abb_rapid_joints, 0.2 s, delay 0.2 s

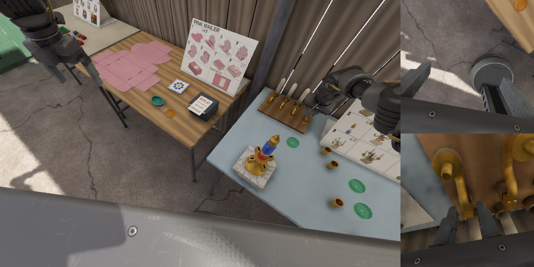R joints 80 29 -116 39 -48 0 141, 717 -476 63, 33 -21 -92, 53 85 0, 30. L joints -37 134 36 108 -70 29 140, 474 421 364, 0 0 -100, 0 -100 0, 110. Torso joints 764. Base. Camera 120 9 687, 54 7 -84, 12 -99 0
T_ROB_R: MoveAbsJ [80.3,28.5,-116.4,38.8,-48.2,0.3,140.6], vmax, fine, tool0;
T_ROB_R: g_MoveTo 30.2;
T_ROB_L: MoveAbsJ [-36.7,133.7,36.5,107.7,-70.1,29.0,139.8], vmax, fine, tool0;
T_ROB_L: g_MoveTo 110.0;
Set_torso [764.3];
Set_base [0.0,0.0,0.0];

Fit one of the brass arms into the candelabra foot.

T_ROB_R: MoveAbsJ [79.6,27.9,-116.4,36.9,-47.3,1.0,140.0], vmax, fine, tool0;
T_ROB_R: g_MoveTo 0.2;
